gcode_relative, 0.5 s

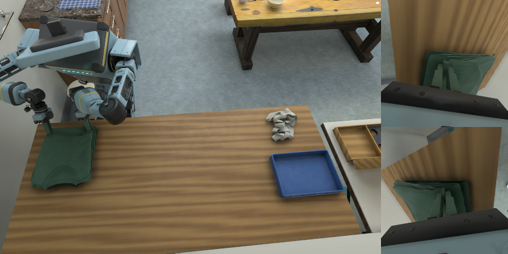R 429 -161 61, 52 14 -84, -82 -19 -54, 8. L 375 54 61, 52 14 -84, 82 19 54, 11. Base. Camera 901 717 1172, -49 -7 -87, -15 99 1

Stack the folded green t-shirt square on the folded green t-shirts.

T1 G91 G1 X-7.5 Y-1.8 Z5.7 A-1.3 B3.1 C0.0 S4.4
T2 G91 G1 X-6.7 Y-1.4 Z5.2 A-1.1 B3.1 C0.1 S5.7
